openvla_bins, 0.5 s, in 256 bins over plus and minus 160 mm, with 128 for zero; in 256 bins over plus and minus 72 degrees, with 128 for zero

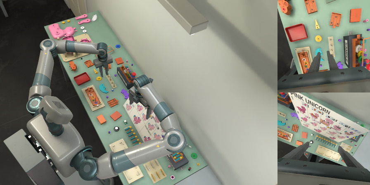R 5 101 1536, -4 58 81, 70 60 -39, 128. L -257 -136 1933, -5 59 81, 88 -36 32, 28. Base. Camera 2421, 4 -58 -81

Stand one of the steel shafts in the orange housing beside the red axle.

128 128 128 128 128 128 255 137 112 169 128 128 128 57 128 128 128
